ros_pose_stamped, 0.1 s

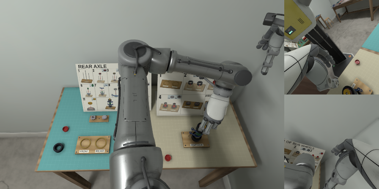R 604 47 555, 0 0 -100, 100 0 0, 104, tips 9 -10 133, 25 112 135, 7 113 135, -11 113 131. L 485 123 268, 1 0 -100, 100 5 1, 45, tips 14 -20 134, 26 -81 135, 7 -81 135, -10 -44 71. Base. Camera 80 224 908, 55 25 -80, 40 -92 -1
right_pose: {position: {x: 0.6041, y: 0.0469, z: 0.5547}, orientation: {x: 0.707, y: 0.707, z: -0.001, w: 0.000}}
right_gripper: {position: 0.1037}
right_thumb: {thumb_x: 0.0088, thumb_y: -0.0100, thumb_z: 0.1331}
right_index: {index_x: 0.0249, index_y: 0.1123, index_z: 0.1349}
right_middle: {middle_x: 0.0065, middle_y: 0.1127, middle_z: 0.1353}
right_ring: {ring_x: -0.0114, ring_y: 0.1131, ring_z: 0.1313}
left_pose: {position: {x: 0.4849, y: 0.1229, z: 0.2681}, orientation: {x: 0.688, y: 0.726, z: 0.003, w: 0.005}}
left_gripper: {position: 0.0447}
left_thumb: {thumb_x: 0.0136, thumb_y: -0.0204, thumb_z: 0.1338}
left_index: {index_x: 0.0259, index_y: -0.0815, index_z: 0.1353}
left_middle: {middle_x: 0.0069, middle_y: -0.0812, middle_z: 0.1353}
left_ring: {ring_x: -0.0105, ring_y: -0.0438, ring_z: 0.0708}
base: {forward: 0.0000, left: 0.0000, turn_left: 0.000}

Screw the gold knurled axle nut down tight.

right_pose: {position: {x: 0.6051, y: 0.0467, z: 0.5536}, orientation: {x: 0.707, y: 0.707, z: -0.002, w: -0.001}}
left_pose: {position: {x: 0.4781, y: 0.1247, z: 0.2722}, orientation: {x: 0.687, y: 0.726, z: -0.001, w: 0.001}}
left_gripper: {position: 0.0452}
left_thumb: {thumb_x: 0.0134, thumb_y: -0.0199, thumb_z: 0.1338}
left_index: {index_x: 0.0257, index_y: -0.0818, index_z: 0.1349}
left_middle: {middle_x: 0.0066, middle_y: -0.0810, middle_z: 0.1348}
left_ring: {ring_x: -0.0103, ring_y: -0.0441, ring_z: 0.0706}
base: {forward: 0.0000, left: 0.0001, turn_left: 0.001}
